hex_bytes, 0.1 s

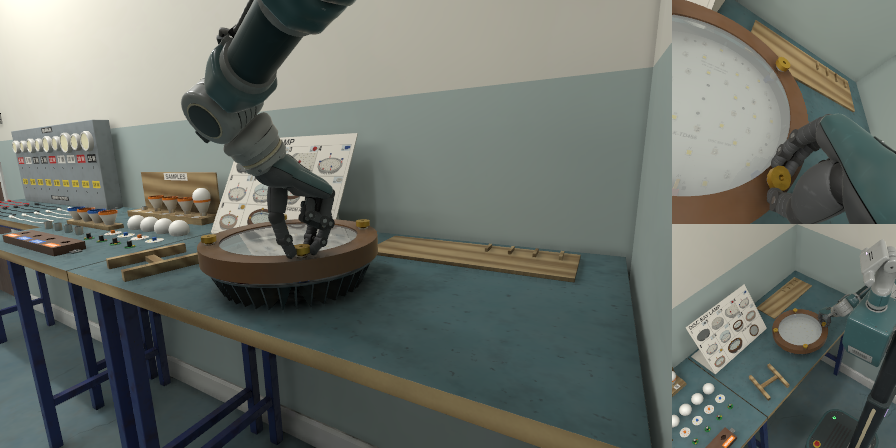R -58 147 551, -1 100 0, 77 1 63, 18, tips 14 30 124, 24 63 125, 6 62 125, -10 43 56, -22 42 51. Base. Camera 249, -1 21 98, 100 5 0

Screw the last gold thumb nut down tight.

8058097FF7F67FFA4BF8F800800800800800800800800800800800800800800800800800800
